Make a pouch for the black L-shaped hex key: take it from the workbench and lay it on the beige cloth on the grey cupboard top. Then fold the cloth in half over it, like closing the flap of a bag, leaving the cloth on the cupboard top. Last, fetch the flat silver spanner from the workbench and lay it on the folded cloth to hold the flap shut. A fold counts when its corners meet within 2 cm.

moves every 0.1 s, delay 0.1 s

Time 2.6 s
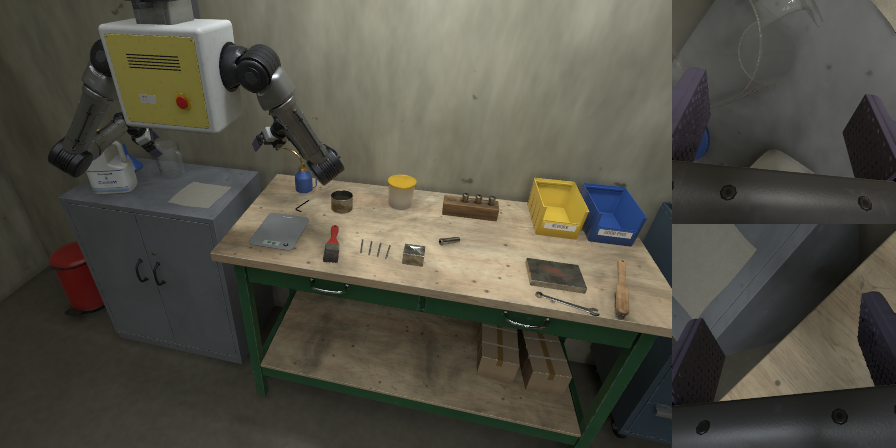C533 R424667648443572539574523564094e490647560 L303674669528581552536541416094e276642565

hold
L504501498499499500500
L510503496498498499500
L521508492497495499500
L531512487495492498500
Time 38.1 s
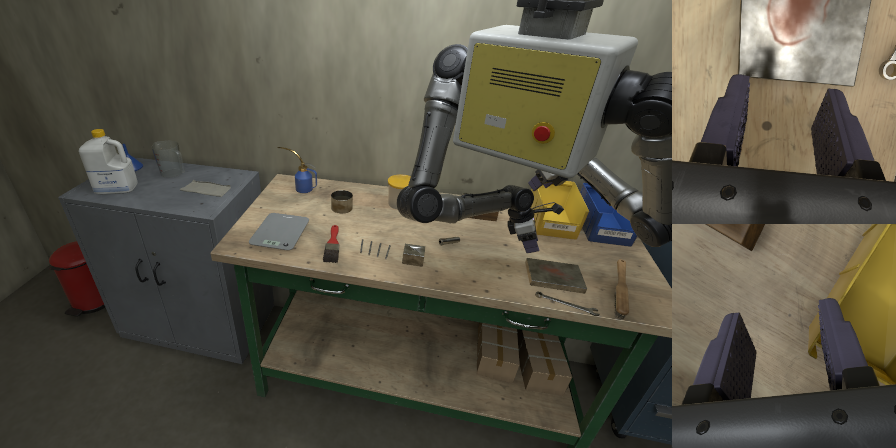C533 R678671570479586547591500541046e711647472 L656695511544589487469502405046e557646495

B506489500
B504493500
B502497500
hold
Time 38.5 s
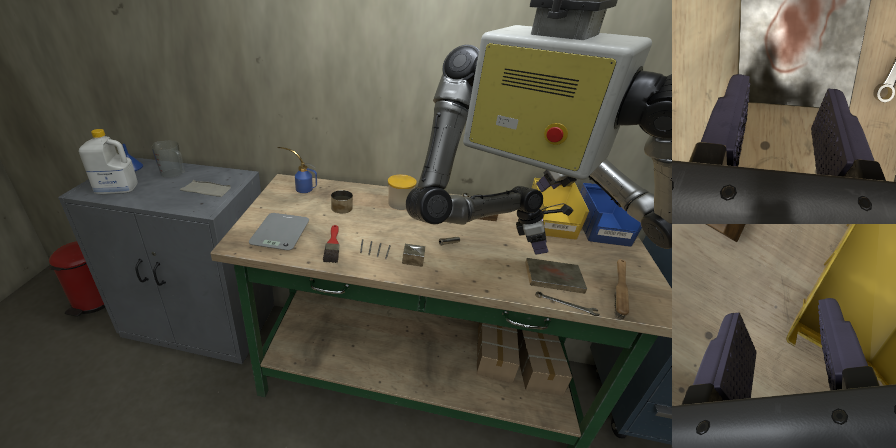C533 R684671569479586547591500541046e717647470 L662695510544589487469502405046e563646493

hold
hold
hold
L502501493500501500500
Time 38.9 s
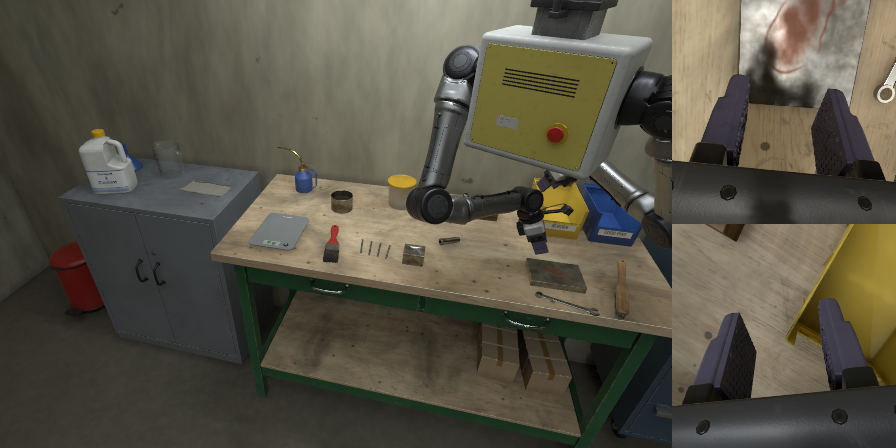C533 R684671569479586547591500541046e717647470 L661695510544589487469502405046e563646493

L504502485500502500503
L508504472499504499503
L511505462499506499500e506497493
L513506455499506499500e506501499
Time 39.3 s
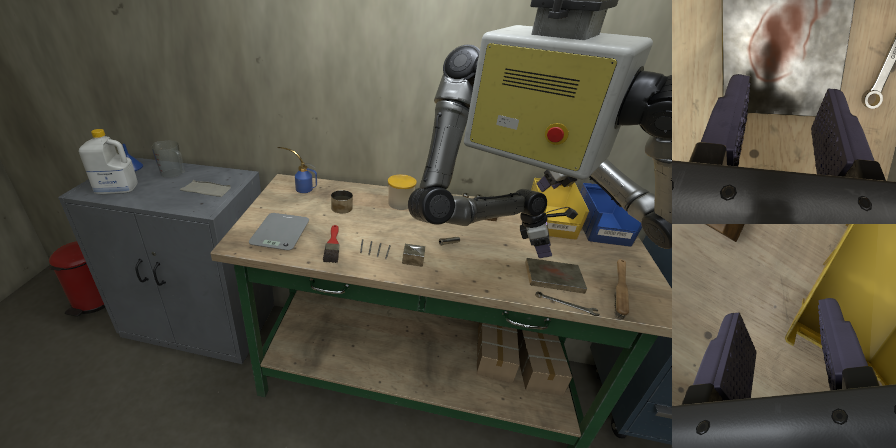C533 R684671569479586547591500541046e717647470 L664696502544588485465501406046e565644490

L514507453499506498500e508505504
L513509454498507498500e510507507
L512512455498507499500e513508508
L511517460498506499500e515508509
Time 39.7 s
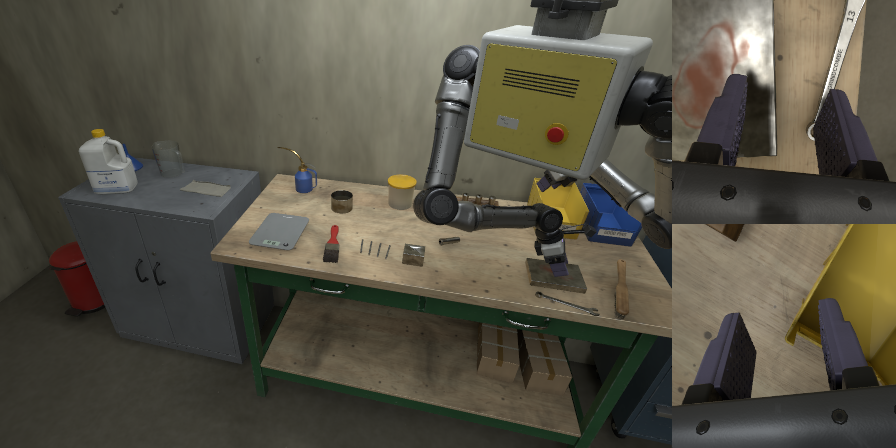C533 R684671569479586547591500541046e717647470 L669700483544587479456501410049e569647492

L510522467499505499500e516509511
L506525478e514508512
L503524488499502500500e511508513
L501518495e507506511
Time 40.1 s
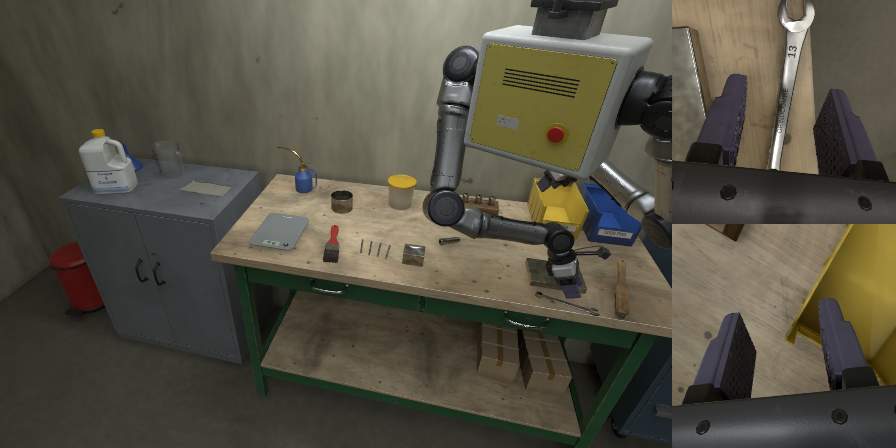C533 R684671569479586547591500541046e717647470 L673709471544587476451500413049e575650497

L500511499
L500505500
hold
hold
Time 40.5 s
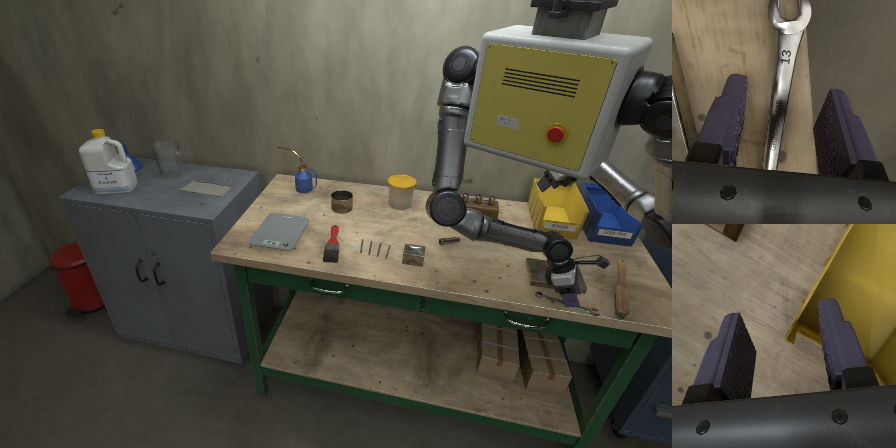C533 R684671569479586547591500541046e717647470 L673713470543586475450500413049e576651498

hold
L500502500500500500497
L501504500500500500491
L502507500
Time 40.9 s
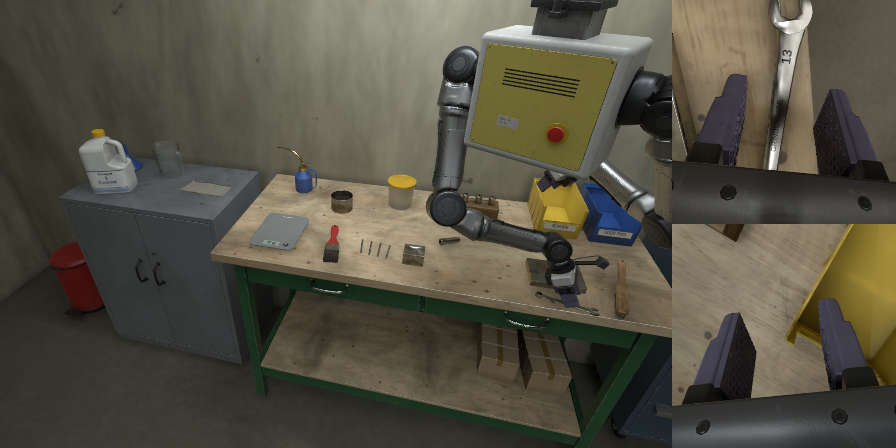C533 R684671569479586547591500541046e717647470 L673714470543586475450500413049e576651498

L503508500500501500487
L502508500
L501505500
hold
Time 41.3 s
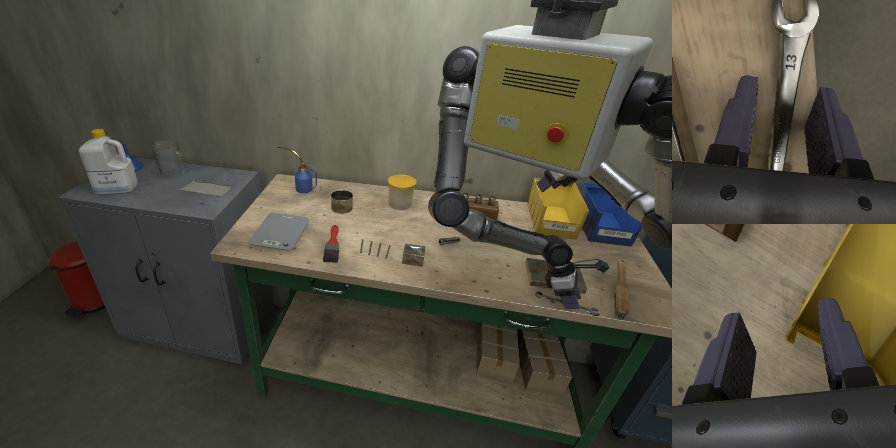C533 R684671569479586547591500541046e717647470 L674717470543586474450500414036e578651499

L500501499500500500464
hold
hold
hold
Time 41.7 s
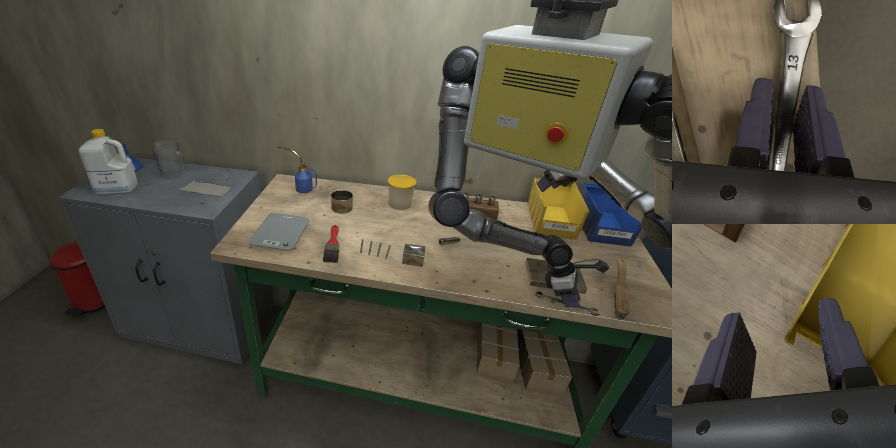C533 R684671569479586547591500541046e717647470 L674717470543587475450500414014e578651499

hold
hold
hold
L499496499
L499488500
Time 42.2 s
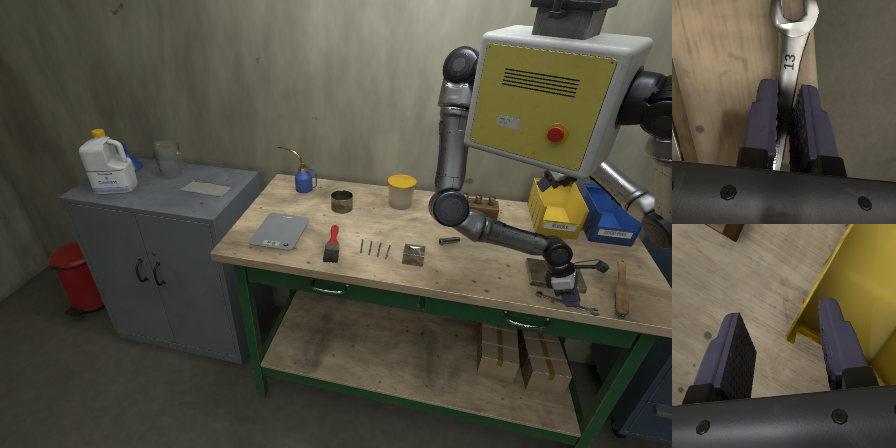C533 R684671569479586547591500541046e717647470 L674717470543587475450500414013e578651499

L498477501500501500500e491499499
L495470504500502500500e488499502
L486470511500506500500e481502510
L477474518500510499500e475504521
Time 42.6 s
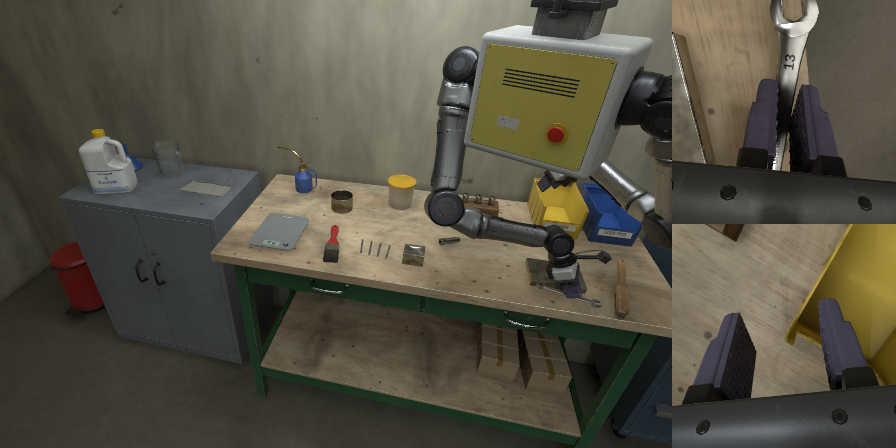C533 R684671569479586547591500541046e717647470 L671705472542586473446500416013e573651500

L467481526500514500500e470507534
L461485530500517500500e468506543
L458489533500519500500e468505549
L457493533500519500500e469502552
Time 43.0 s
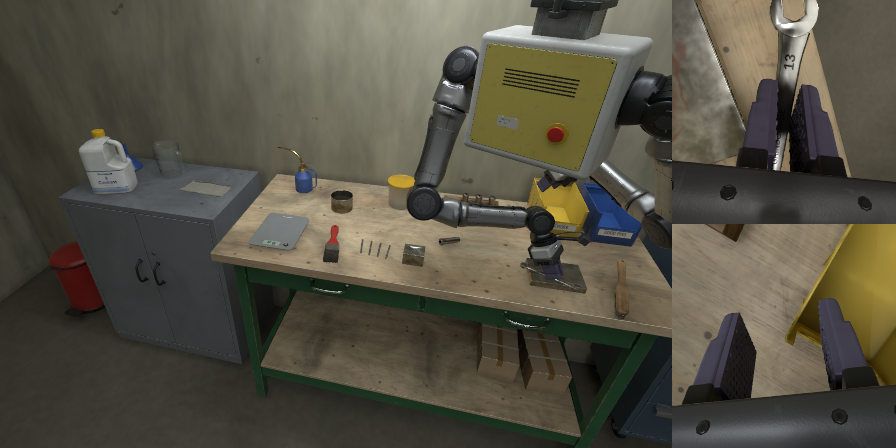C533 R684671569479586547591500541046e717647470 L656698483535586464429500430013e560653516

L456496534500519500500e470498554
L456497534500519500500e472494554
L456497534500519500500e473490554
L457497533500518500500e475487553
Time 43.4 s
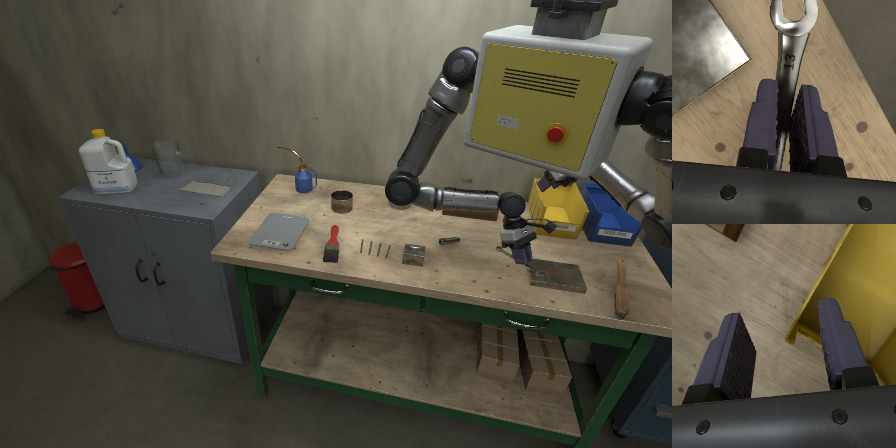C533 R684671569479586547591500541046e717647470 L638697497525586456412500452013e547651539

L458498532500518500500
L461498530500517501500
L470498523500513501500
L481499515500508500500
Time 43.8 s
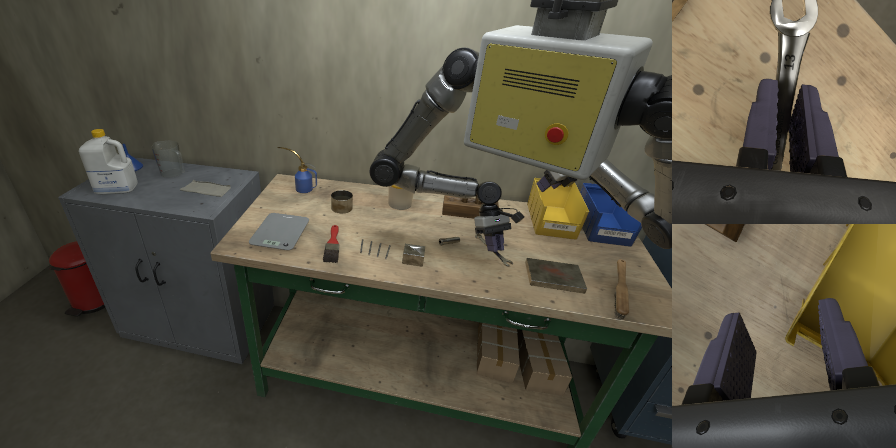C533 R684671569479586547591500541046e717647470 L622696510513586452404500474013e539644557

L491500507500504500500
hold
hold
hold
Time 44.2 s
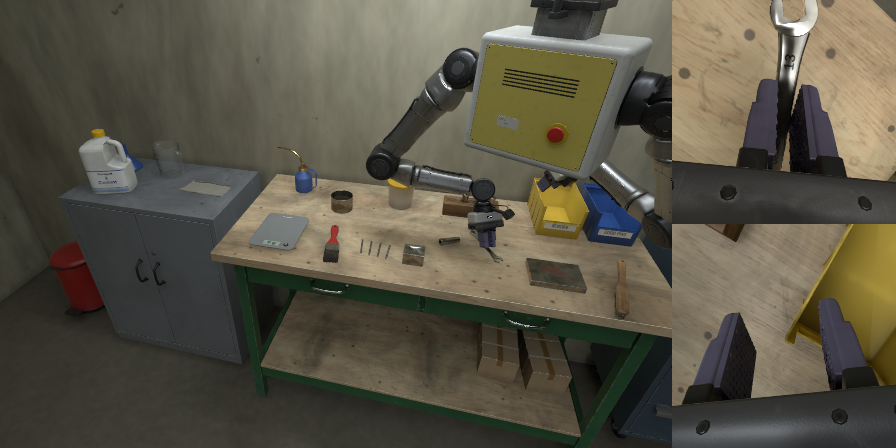C533 R684671569479586547591500541046e717647470 L619696511511586451403500477013e538643560

hold
B498504500
B494510500
B490517500
B486525500
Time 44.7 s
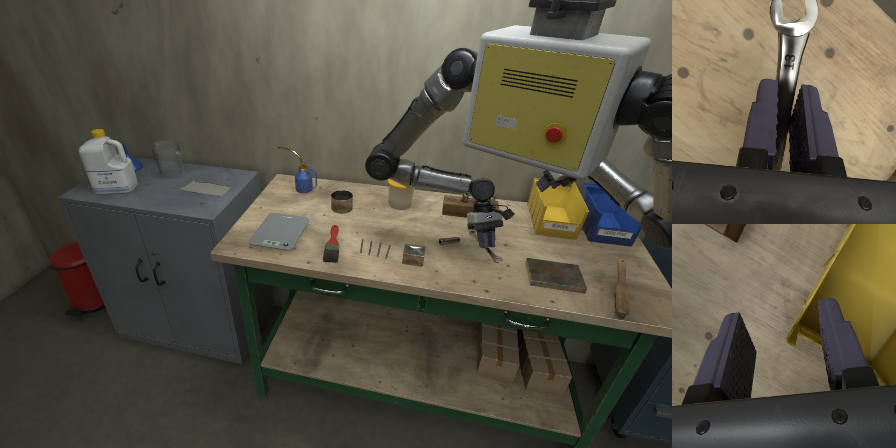C533 R681671570479586547591500541046e713647471 L617696512511586451403500477013e534643560

B483532500
B479538500
B475543500
B472548500
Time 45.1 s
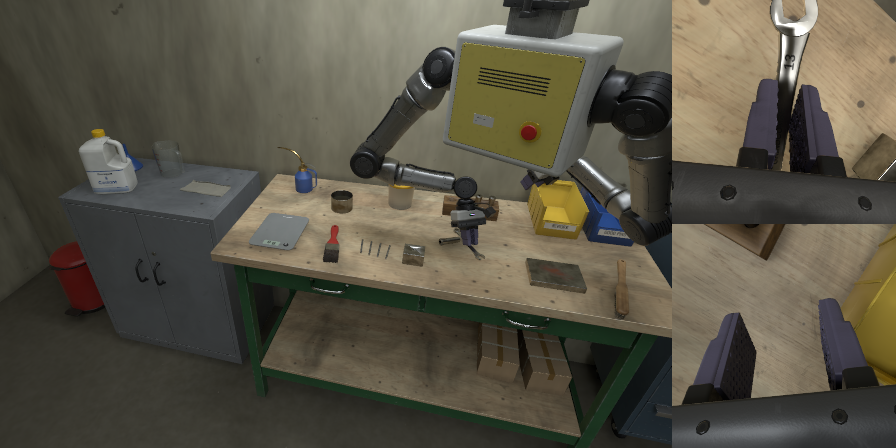C533 R666671574479586547591500541046e696647476 L602696516511587451403500477013e517643565

B470554500
B468558500
B466561500
B465562500
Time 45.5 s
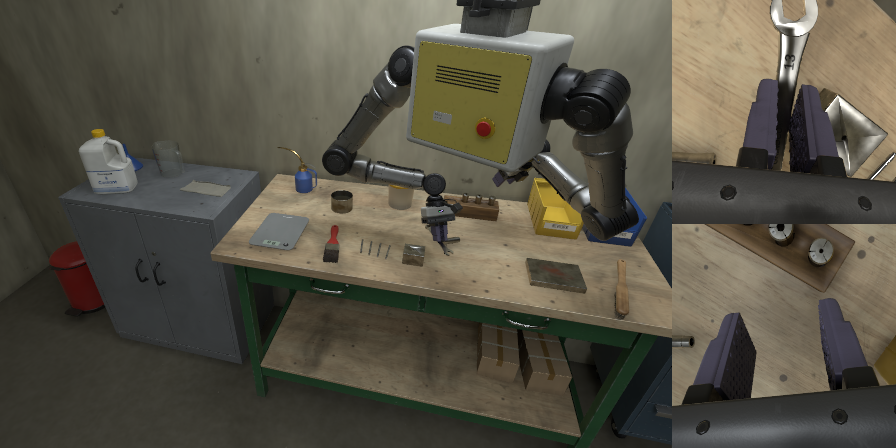C533 R640671580479586547591500541046e670647482 L576696523511587451403500477013e491643572

B464564500
B463565500
B463565501
B464563501
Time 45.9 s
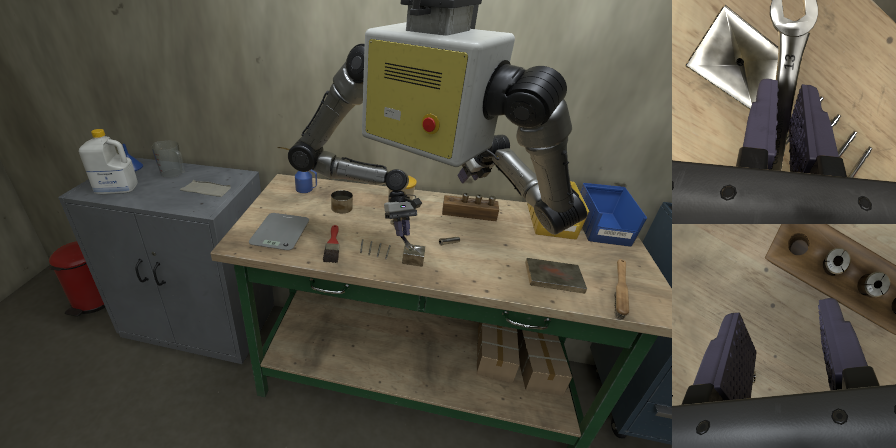C533 R610671588479586547591500541046e640647490 L546696530511587451403500477013e461643579

B466561500
B467559500
B469555500
B471551500
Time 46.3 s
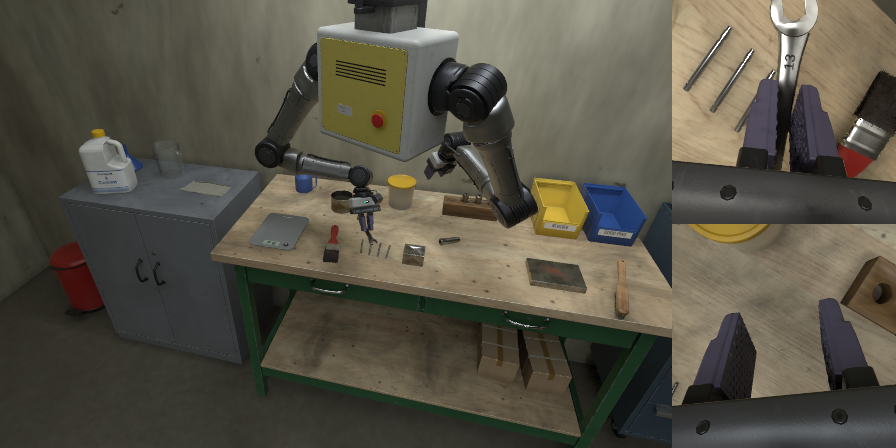C533 R582671595479586547591500541046e612647497 L518696537512587451403500477013e433643586

B474546500
B478541500
B481534500
B484527500
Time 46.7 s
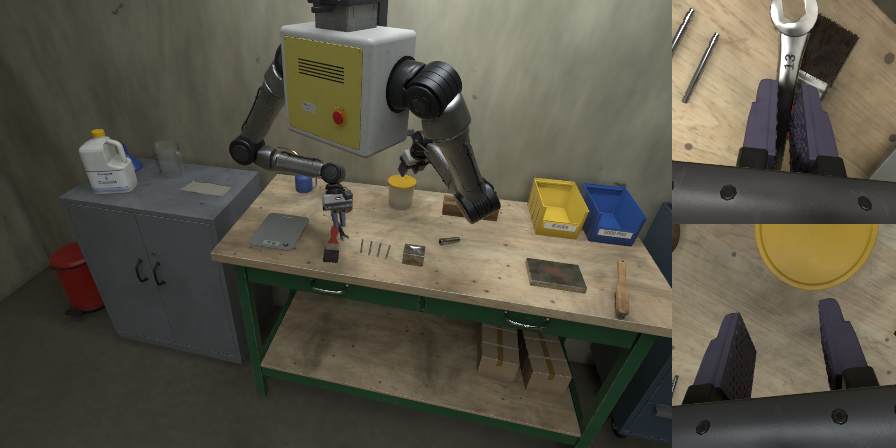C533 R561671600479586547591500541046e593647502 L497696543512587451403500477013e414643591

B488521500
B493514500
B496507500
hold
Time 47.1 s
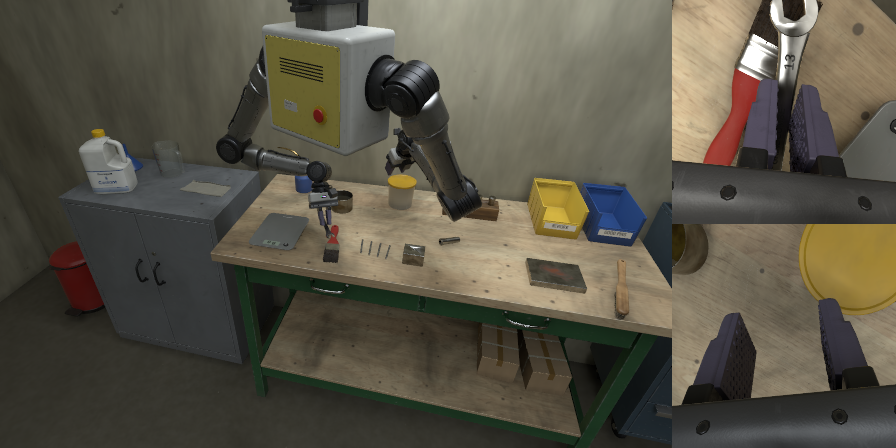C533 R552671603479586547591500541046e586647504 L488696545512587451403500477013e407643593

hold
hold
hold
hold
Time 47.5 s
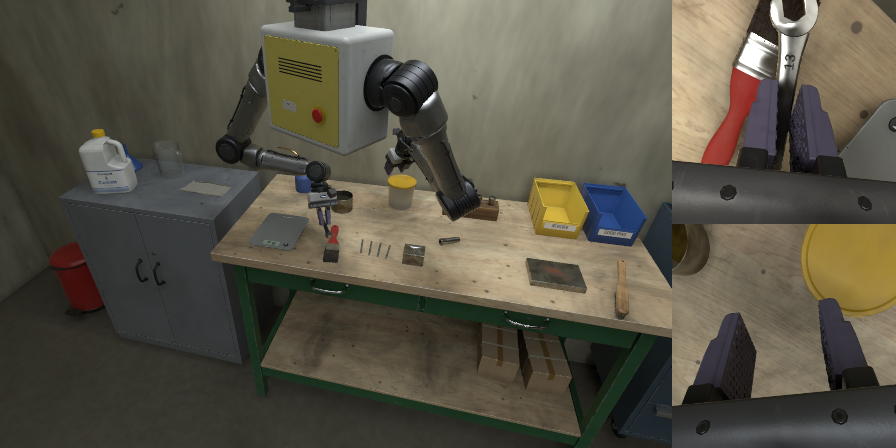C533 R553671602479586547591500541046e586647504 L489696545512587451403500477013e407643593

L494500505500503500500
L486500511500506500500
L473501521500511500500
L463502528500515500500
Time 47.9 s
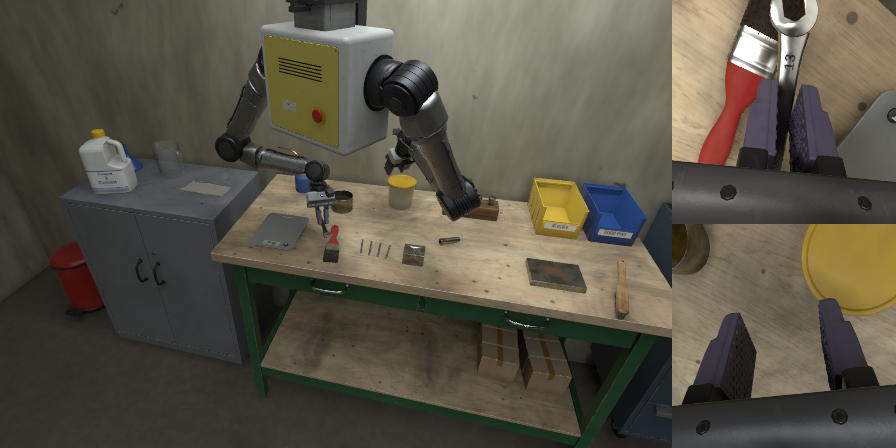C533 R553671602479586547591500541046e586647504 L485696548509587451402500482013e404639598

L457502534500518500500
L456502535500519500500
L455503535500519500500
L454503535500519501500
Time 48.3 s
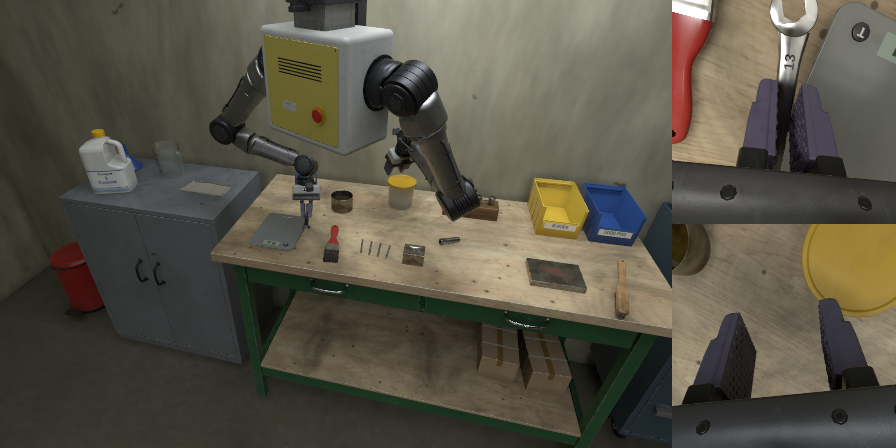C533 R553671602479586547591500541046e586647504 L467697561496587450400500508013e397625613

L454502536500519501500
L455502536500519500500
L455502536500520500500
L454502536500520500500
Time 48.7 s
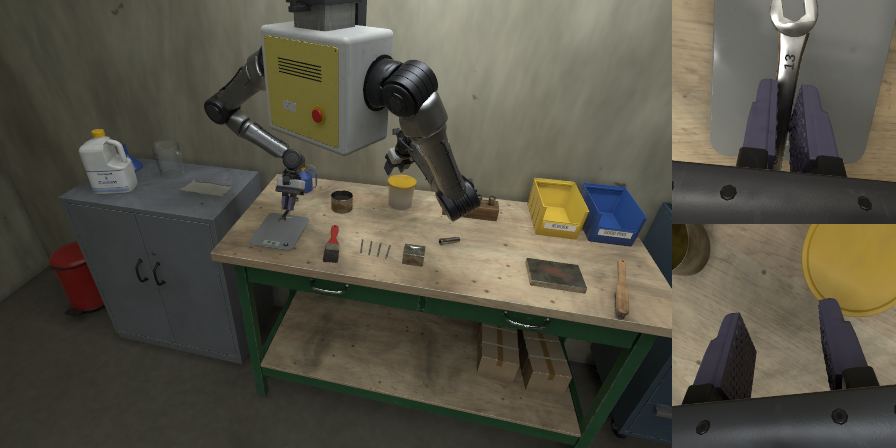C533 R553671602479586547591500541046e586647504 L448698576482587453406500535013e393610624

L455502536500519500500
L455503537500519500500
L455502537500519500500
L455502537500520500500
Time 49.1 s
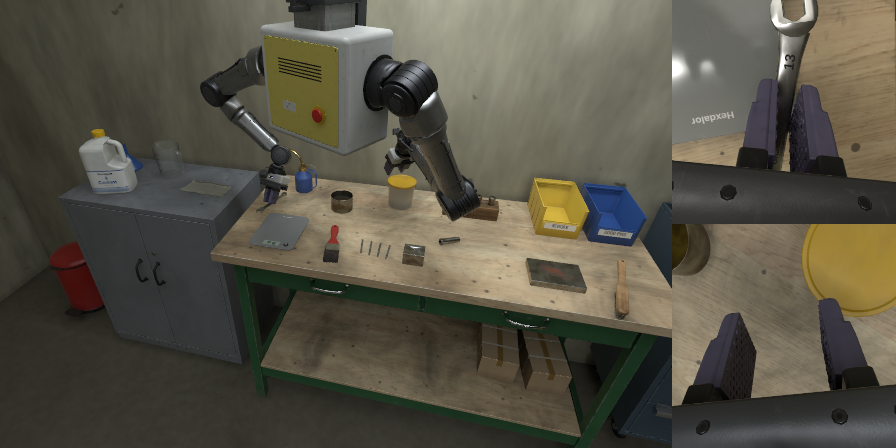C533 R553671602479586547591500541046e586647504 L429699592470587460420500560013e390597630

L455502536500520501500
L455503537500519500500
L455502537500519500500
L455502537501519500500
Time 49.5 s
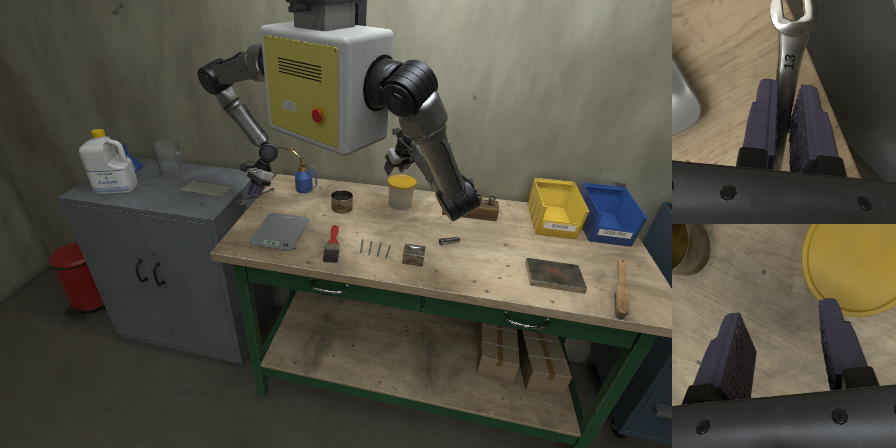C533 R553671602479586547591500541046e586647504 L411700607460586469439501579013e389588633

L456502537501520500500
L456502537500520500500
L456502537500519501500
L456502537500519501500
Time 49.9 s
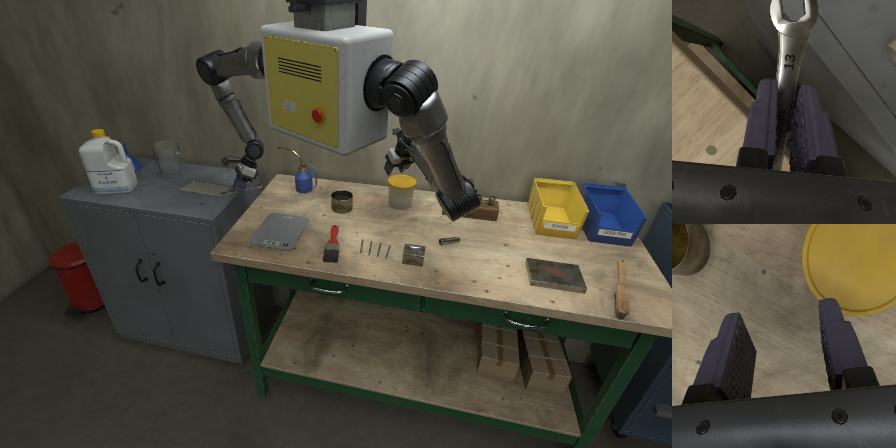C533 R553671602479586547591500541046e586647504 L392701623453587482464500593013e389583634

L456503537500519500500
L457505537500519500500
L457509537501519500500
L458511536501519500500
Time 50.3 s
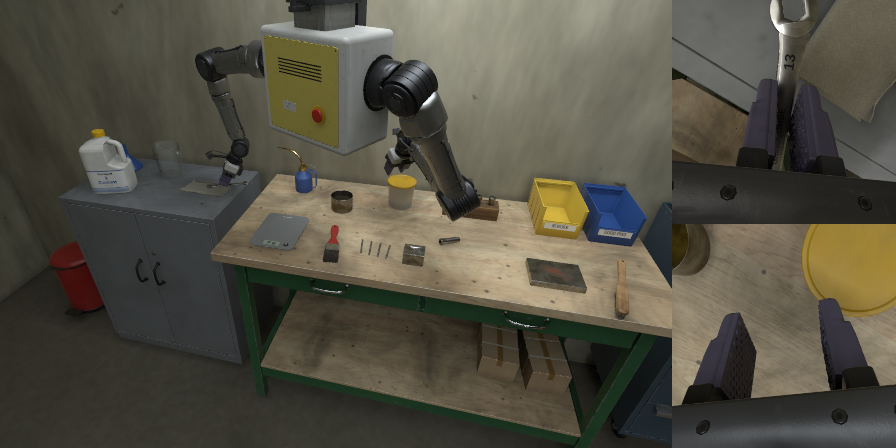C533 R553671602479586547591500541046e586647504 L374703638450586495491500600013e388582634

L458513535500519500500
L459513535500519500500
L464514531500516500500
L471514526501513500500
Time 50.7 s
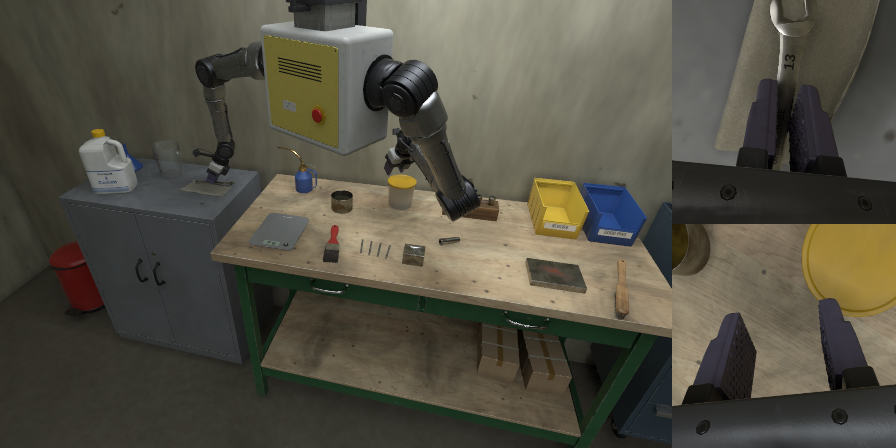C533 R553671602479586547591500541046e586647504 L356708653451586509518501598013e388590631

L482515516501509500500
L492515508
L498512502500501500500
L500508501
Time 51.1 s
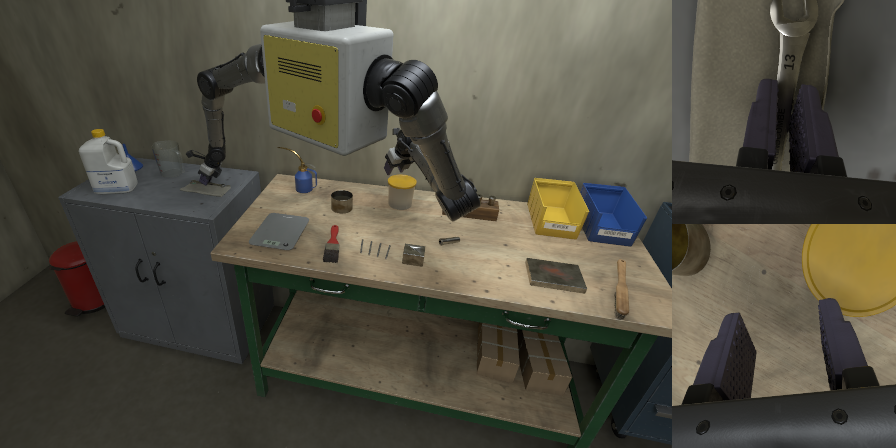C533 R553671602479586547591500541046e586647504 L349713659452586514528500596013e389597629

hold
hold
hold
hold
